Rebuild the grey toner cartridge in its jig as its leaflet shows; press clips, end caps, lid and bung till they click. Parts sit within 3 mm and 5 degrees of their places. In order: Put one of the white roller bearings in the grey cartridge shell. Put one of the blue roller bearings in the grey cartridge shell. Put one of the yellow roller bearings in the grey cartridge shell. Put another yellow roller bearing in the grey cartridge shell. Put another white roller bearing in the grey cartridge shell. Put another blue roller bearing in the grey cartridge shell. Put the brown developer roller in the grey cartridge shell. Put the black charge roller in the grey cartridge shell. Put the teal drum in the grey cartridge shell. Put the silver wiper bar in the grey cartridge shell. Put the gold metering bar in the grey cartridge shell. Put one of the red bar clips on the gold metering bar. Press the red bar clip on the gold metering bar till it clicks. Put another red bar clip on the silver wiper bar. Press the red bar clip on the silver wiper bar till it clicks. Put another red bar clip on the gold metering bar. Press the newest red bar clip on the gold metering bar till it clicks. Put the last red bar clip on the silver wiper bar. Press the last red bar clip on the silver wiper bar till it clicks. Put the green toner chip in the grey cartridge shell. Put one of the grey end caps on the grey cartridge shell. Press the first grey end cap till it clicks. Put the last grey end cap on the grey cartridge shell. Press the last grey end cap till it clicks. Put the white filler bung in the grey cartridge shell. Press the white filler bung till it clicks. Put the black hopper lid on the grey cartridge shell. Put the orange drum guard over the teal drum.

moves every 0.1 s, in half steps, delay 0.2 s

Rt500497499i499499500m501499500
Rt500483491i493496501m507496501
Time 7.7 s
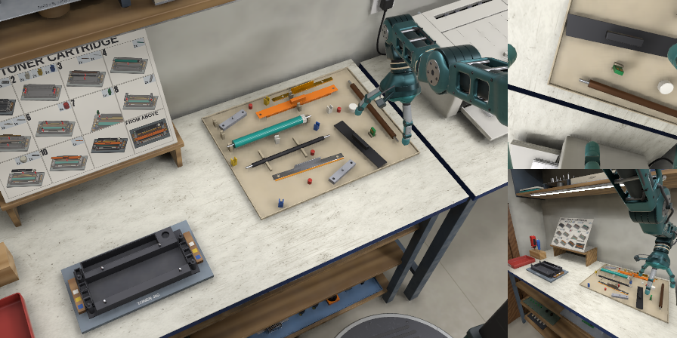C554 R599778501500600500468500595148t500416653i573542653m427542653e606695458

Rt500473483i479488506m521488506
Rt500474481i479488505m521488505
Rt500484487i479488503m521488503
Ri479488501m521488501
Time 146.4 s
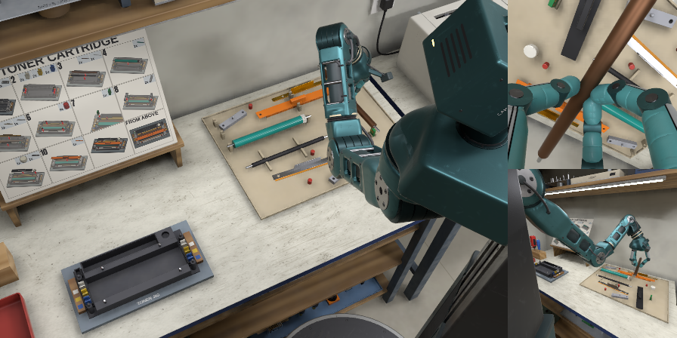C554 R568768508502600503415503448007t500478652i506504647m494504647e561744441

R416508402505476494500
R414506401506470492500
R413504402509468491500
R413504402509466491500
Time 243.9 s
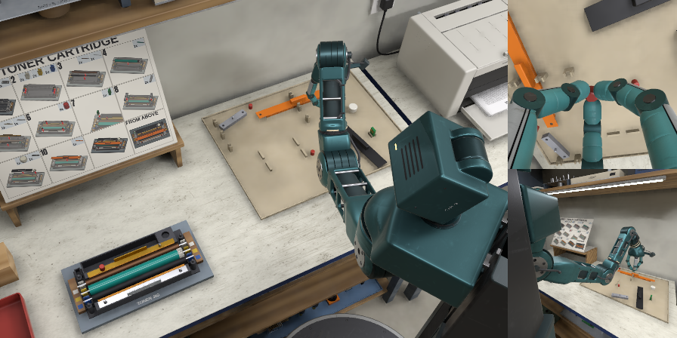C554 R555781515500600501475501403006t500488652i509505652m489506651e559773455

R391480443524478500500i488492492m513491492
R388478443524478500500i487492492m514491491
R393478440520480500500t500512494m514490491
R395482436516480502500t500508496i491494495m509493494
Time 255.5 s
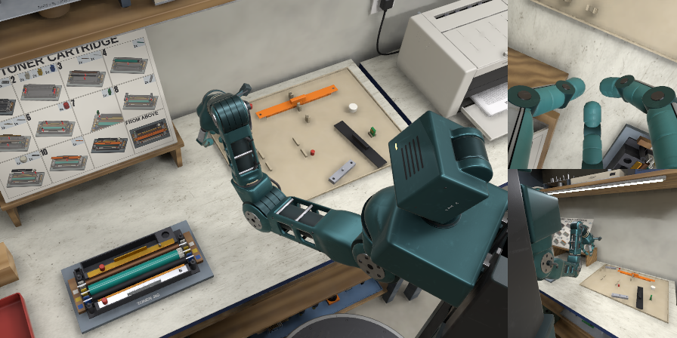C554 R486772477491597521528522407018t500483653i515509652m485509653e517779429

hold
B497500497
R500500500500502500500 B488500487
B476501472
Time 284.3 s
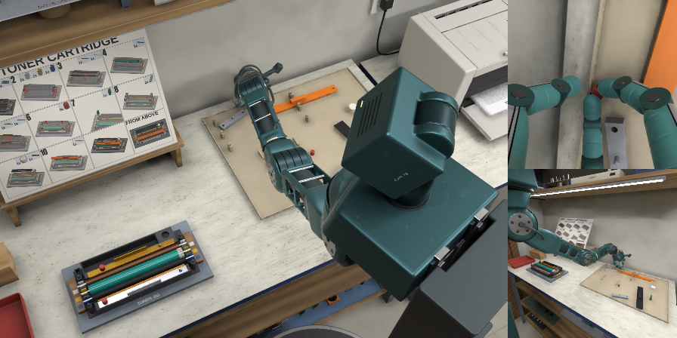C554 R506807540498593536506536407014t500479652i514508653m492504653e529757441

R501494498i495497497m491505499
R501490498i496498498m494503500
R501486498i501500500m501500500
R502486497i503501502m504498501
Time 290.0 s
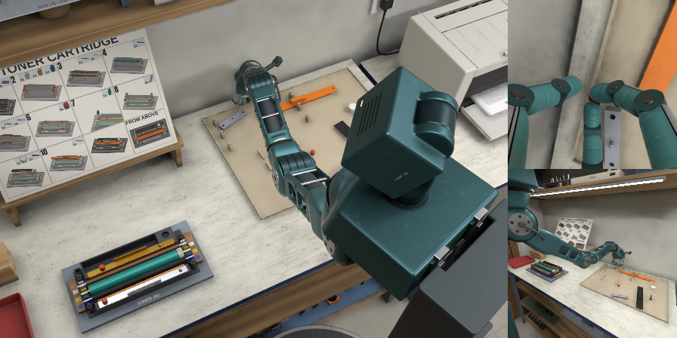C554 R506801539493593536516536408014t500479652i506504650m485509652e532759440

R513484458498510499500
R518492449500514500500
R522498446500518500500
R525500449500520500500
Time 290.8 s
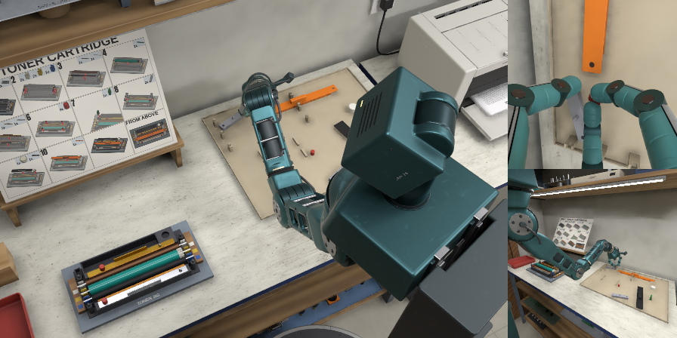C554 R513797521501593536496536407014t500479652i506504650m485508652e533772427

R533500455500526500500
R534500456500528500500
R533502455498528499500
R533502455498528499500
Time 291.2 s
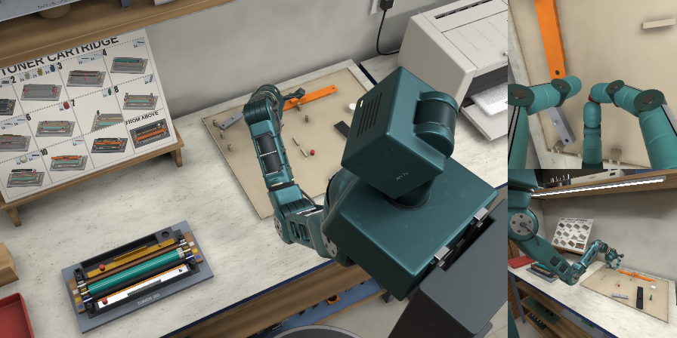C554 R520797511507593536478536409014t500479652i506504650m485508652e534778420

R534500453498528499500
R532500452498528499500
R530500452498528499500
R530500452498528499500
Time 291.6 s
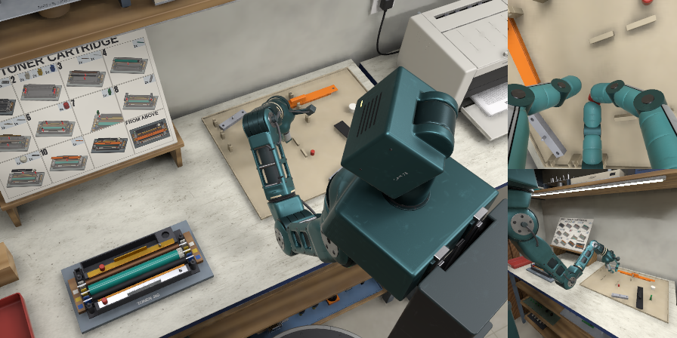C554 R527797501515593533460536416014t500479652i506504650m485508652e534781415

R530500452498528499500
R528502451498528499500
R525502449498528499500
R525502449498526499500
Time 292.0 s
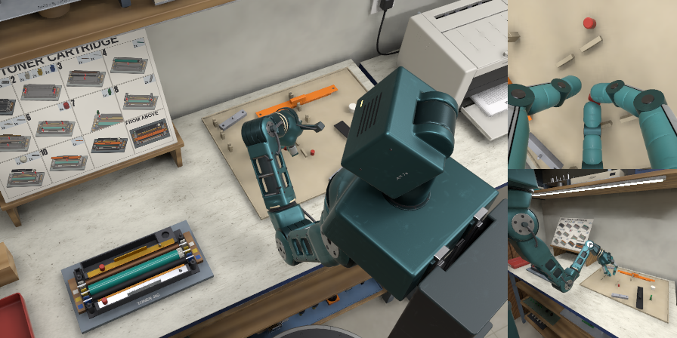C554 R534797490521593529443536426014t500479652i506504650m485508652e535784410

R524504450500526500500
R521510451500524500500
R514518461498518499500
R510524473498512499500
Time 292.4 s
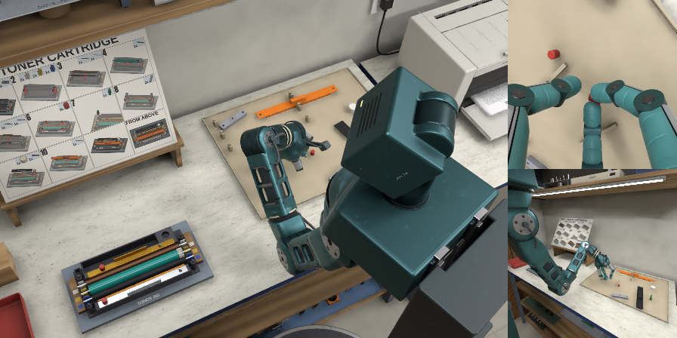C554 R539798479526593525430536438014t500479652i506504650m485508652e536786405

R505524486
R501520496
R500512500
R500504500
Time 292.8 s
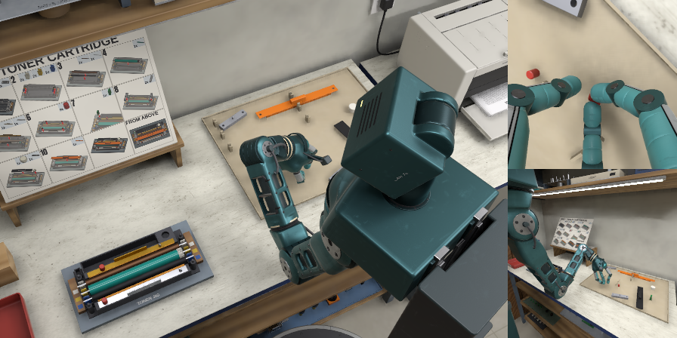C554 R540802474528593522426536443014t500479652i506504650m485508652e537788401

hold
hold
R500506500
R500512500
R500514500
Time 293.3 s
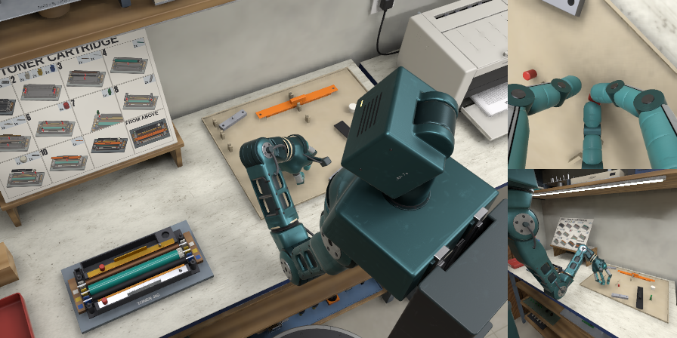C554 R540803474528593522426536443014t500479652i506504650m485508652e538788400

R500512500
R500510500
R500508500
hold
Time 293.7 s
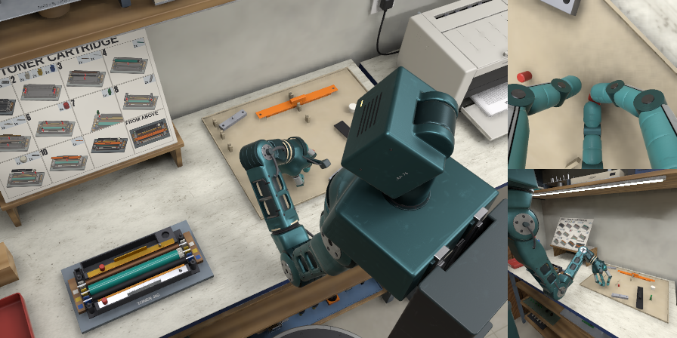C554 R540806474528593522426536443014t500479652i506504650m485508652e538789399

hold
hold
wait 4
Ri509505499m494503500
Rm491505500
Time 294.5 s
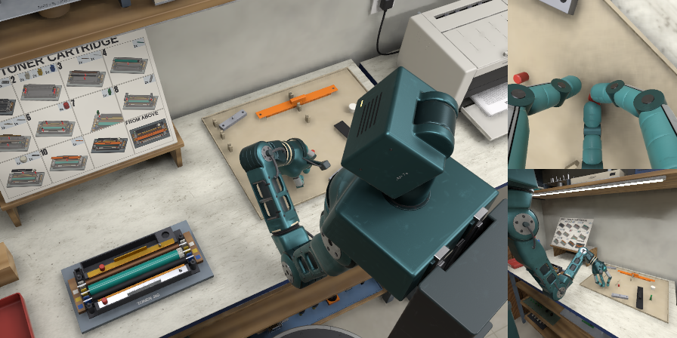C554 R540807474528593522426536443014t500479652i506504650m485508652e538789399

Ri509505499m490506500
Ri510506502m498501500
Ri506503503m502499500
Ri503502503m506497501
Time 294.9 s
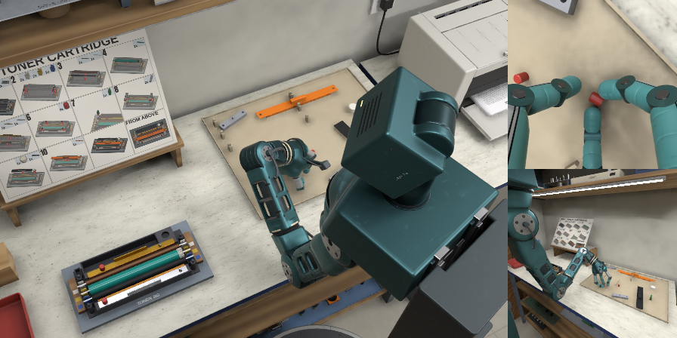C554 R540807474528593522426536443026t500479652i515509649m477513652e538789399

Ri500500502m504498501
Rm502499500
hold
hold
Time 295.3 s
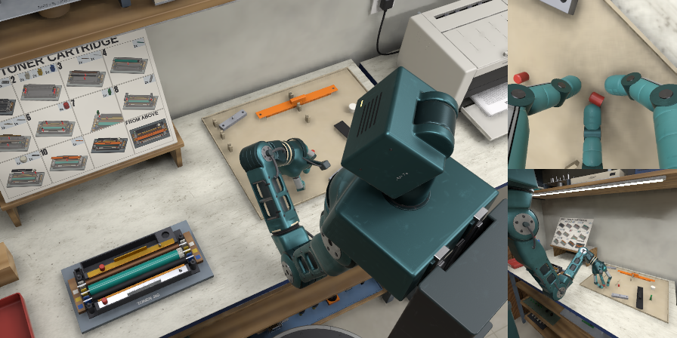C554 R540807474528593522426536443027t500478653i520511652m482511653e538789399

R500486500
R500474500
R500470500
R500474500
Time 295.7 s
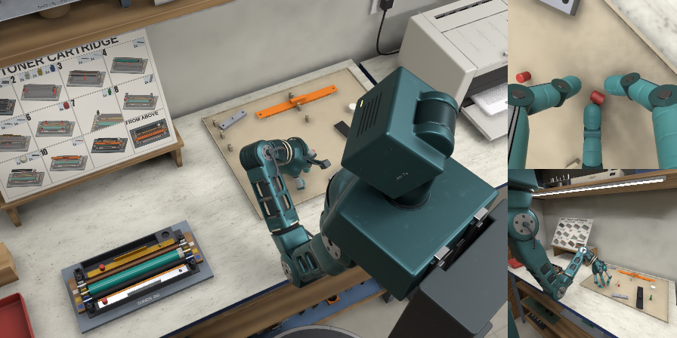C554 R540805474528593522426536443026t500478653i519511652m482510652e538789399

R500484500
R500494500
hold
hold
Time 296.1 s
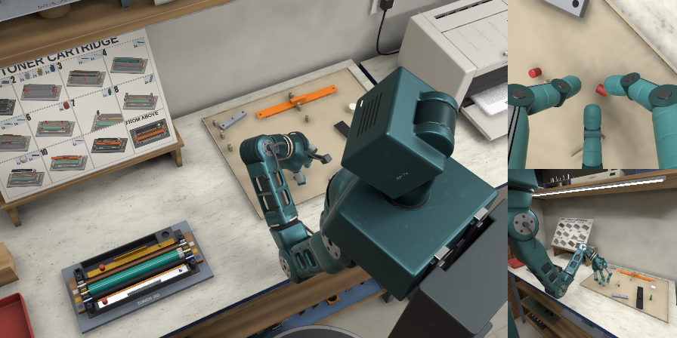C554 R540801474528593522426536443026t500478653i519511652m482510652e537788401

Ri512507500
Ri520512504
Ri520512504
Ri520512502
Ri521512499
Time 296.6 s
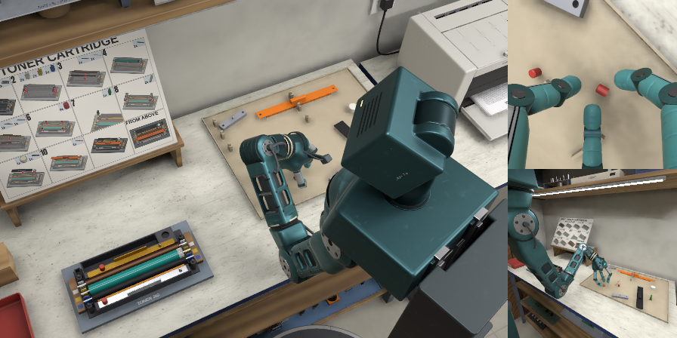C554 R540801474528593522426536443037t500478653i533519655m482510652e537788401

Ri521512498
Ri521512496
Ri520512494
Ri520512492
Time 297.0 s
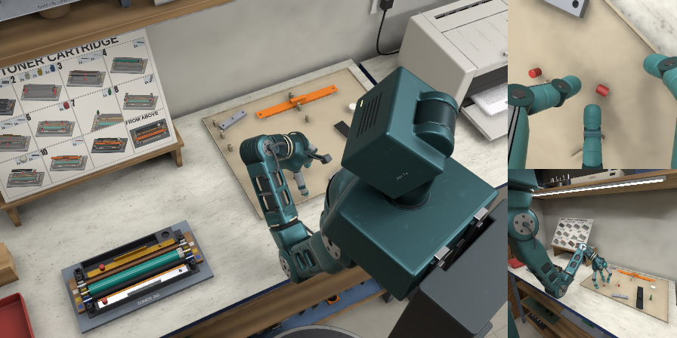C554 R540801474528593522426536443053t500478653i554531655m482510652e537788401

Ri520511490
Ri519511489
Ri515509490
Ri511506493
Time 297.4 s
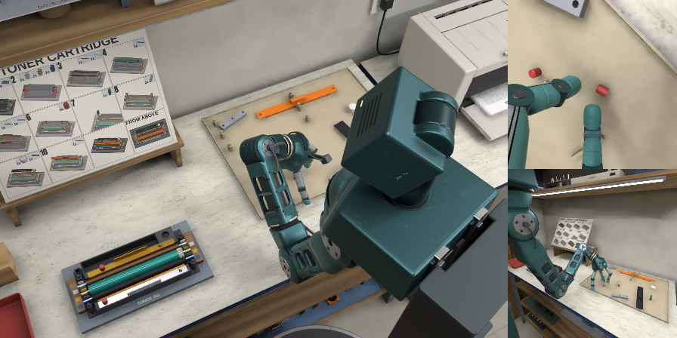C554 R540801474528593522426536443074t500478653i582547646m482510652e537788401

Ri508505494
Ri506504495
hold
hold
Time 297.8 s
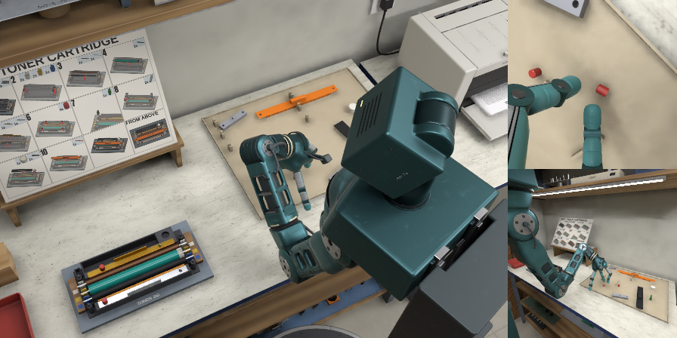C554 R540801474528593522426536443086t500478653i596556636m482510652e537788401

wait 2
R500498500
R500490500e499492502
R500476500e499478502
R500462500e499464502
R500452500e499456504
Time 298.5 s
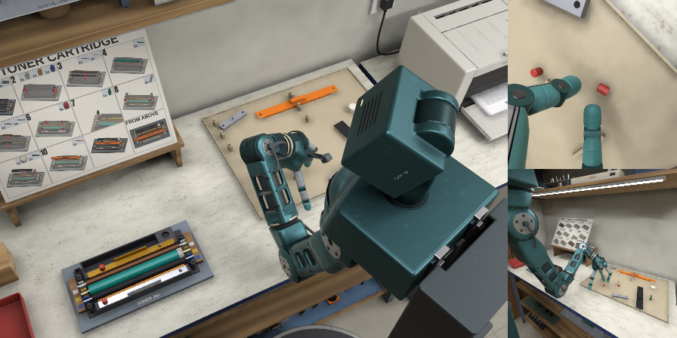C554 R540799474528593522426536443087t500478653i598557635m482510652e537787401

R500448500e498454506
R501454498e499456502
R501460498e500458500
R500462500e500458500
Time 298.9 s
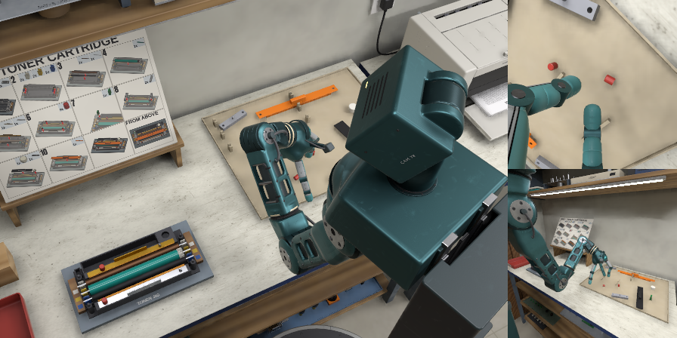C554 R540789474528593522426536443087t500478653i598557635m482510652e537779402

R500458500e499458502
R500460500e500458500
R500470500e502460497
R500484500e504474495
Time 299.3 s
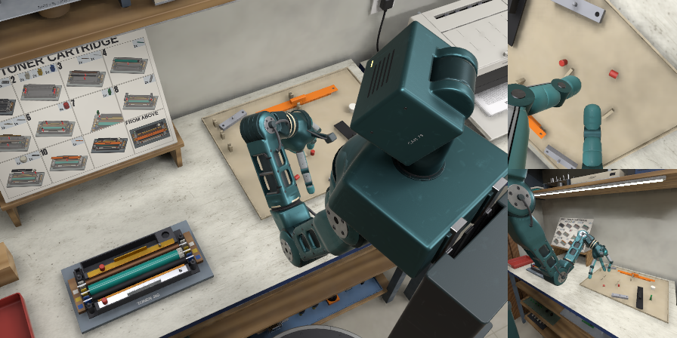C554 R540780474528593522426536443087t500478653i598557635m482510652e537770402

hold
R500500500
hold
hold
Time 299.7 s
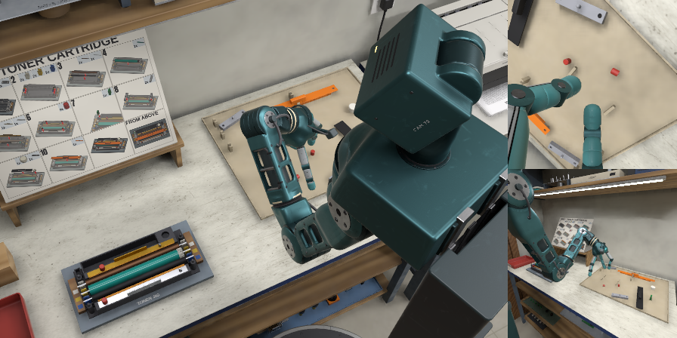C554 R540777473528593522426536443087t500478653i598557635m482510652e537764401

R512498487499510502500
R526500472499524502500
R545508448499540502500
R561516433503552502500
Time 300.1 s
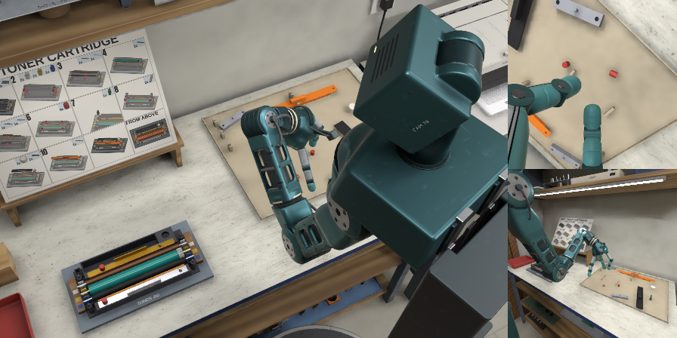C554 R542777472529594520423535447087t500478653i598557635m482510652e537765401

R584518435516554499500
R604516445527550493500
R609518441533550492500
R606522436535550493500
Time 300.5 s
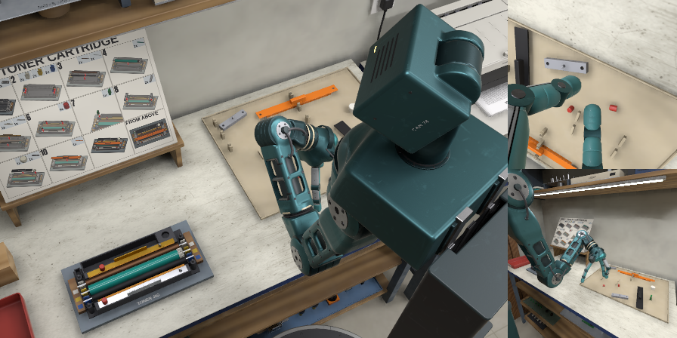C554 R557780458535592516409538480087t500478653i598557635m482510652e542767396

R589526439536546501500
R572530448539544511500
R549532464540540519500
R530534480541536525500
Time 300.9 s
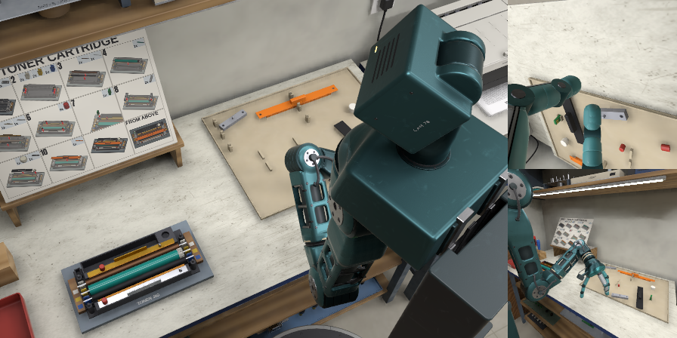C554 R578785445543586526410538523087t500478653i598557635m482510652e550770379

R508532496540534529500
R494528505540532534500
R485524511537530537500
R479524515536530539500
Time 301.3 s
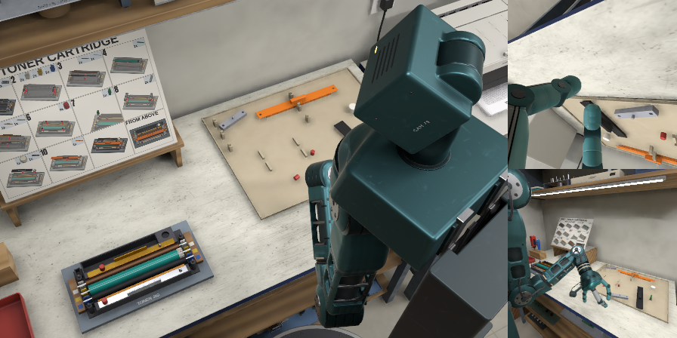C554 R583791442537584540415513551087t500478653i598557635m482510652e552770367

R474520518535532540500
R472516519532532541500
R467512518528532543500
R467512515527534544500
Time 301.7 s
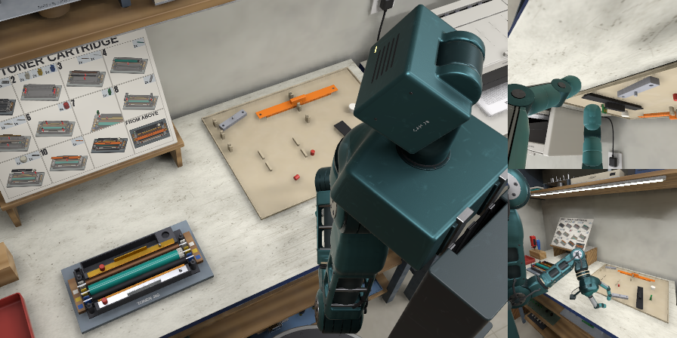C554 R577796446525578558434470569087t500478653i598557635m482510652e552770364

R465510514524536545500
R465506511519536546500
R463504510516536546500
R464504509513538547500
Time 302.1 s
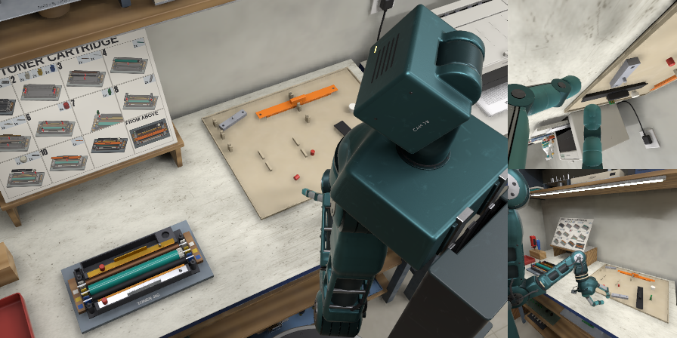C554 R570799450517572567467440573087t500478653i598557635m482510652e551770362

R464504506509538549500
R463504503505538548500
R463502500503538547500
R462502497499538546500
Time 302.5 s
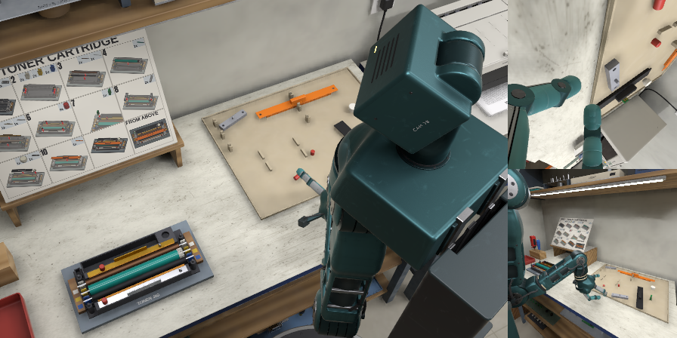C554 R563800452513570570506429570087t500478653i598557635m482510652e551770362

R460500493493538547500
R461498492489538549500
R461498489486538547500
R461496489483536547500
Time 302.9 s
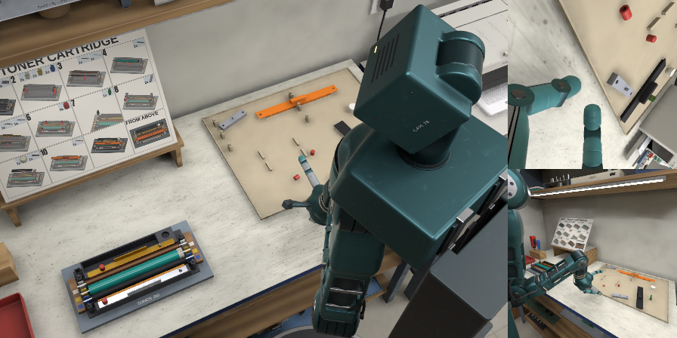C554 R553800451507575566553441561087t500478653i598557635m482510652e550770363

R462494487479536546500
R465494487476536544500
R467492491471534540500
R472490494467534538500
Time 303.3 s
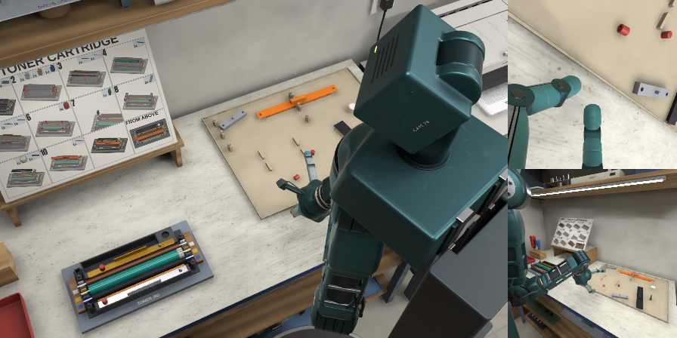C554 R546799449498582557581468549087t500478653i598557635m482510652e550770364

R478490504464534533500
R484492515460534528500
R495494538455536517500
R505496558453536508500
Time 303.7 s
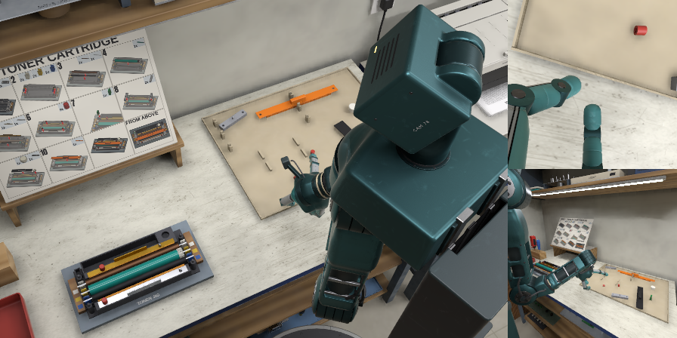C554 R539797448485592536596506526087t500478653i598557635m482510652e551770371

R513500574449532495500
R516502581451528486500
R509500590463530486500
R499504593480534490500
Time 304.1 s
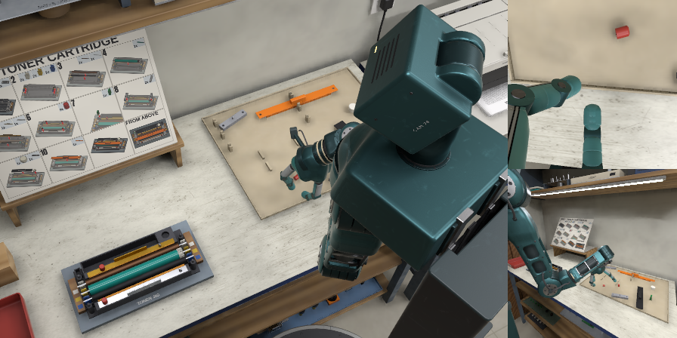C554 R540797460487599504599513497087t500478653i598557635m482510652e555768393

R496518566492528494500
R498530533500516497500
R500524510503508500500
R500510503503502500500
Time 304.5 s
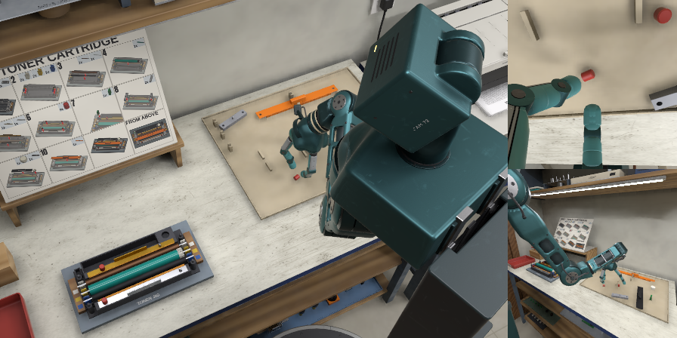C554 R541800476492599490597505475087t500478653i598557635m482510652e556761413

hold
hold
R500508497502496501500
R500516497500494503500
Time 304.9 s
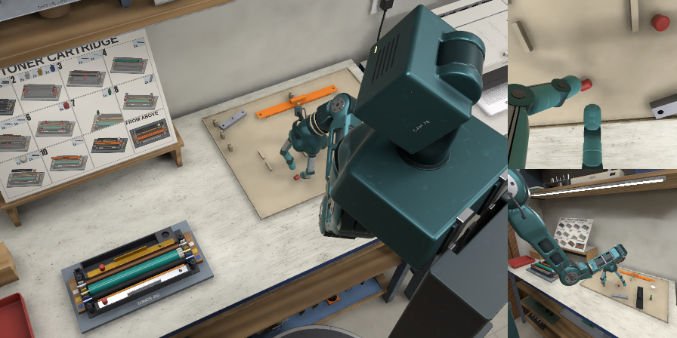C554 R541802477492599492596505473087t500478653i598557635m482510652e556761413

R500520497
R500520500
R500518500
R500512500
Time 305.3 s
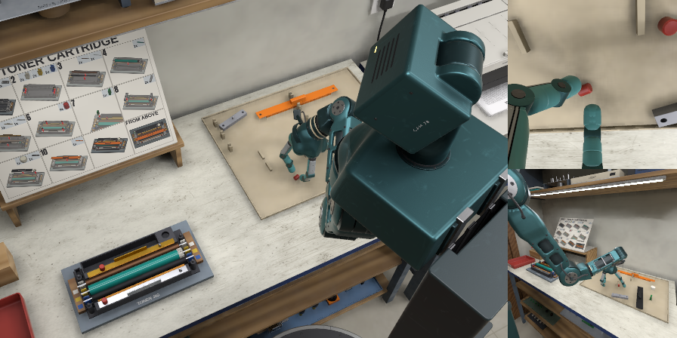C554 R541805476491599492597506476087t500478653i598557635m482510652e556761412

R500506500
hold
hold
Rt500509500m508496501
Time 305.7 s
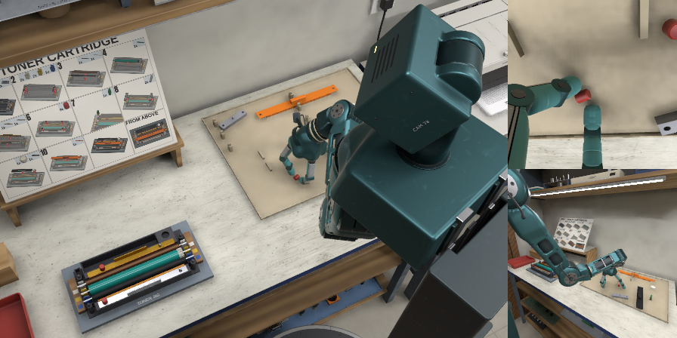C554 R541808476491599492597506476087t500478653i598557635m482510652e556761412

hold
hold
Rt500503500m503498499
Rt500504499m504498498
Rt500505499m505497497
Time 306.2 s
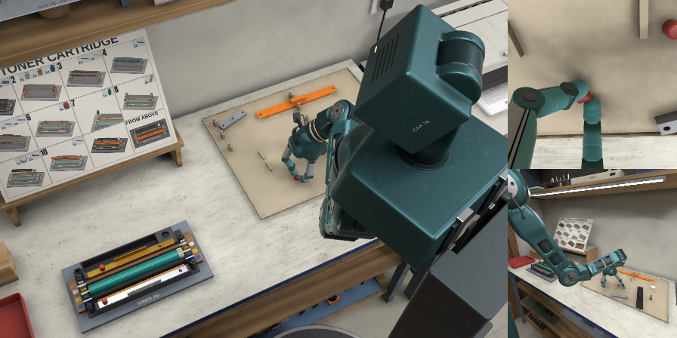C554 R541808476491599492597506476077t500486653i598557635m488507654e556761412

Rt500506498m506496497
Rt500506498m507496496
Rt500506497m508495496
Rt500506496m509495495
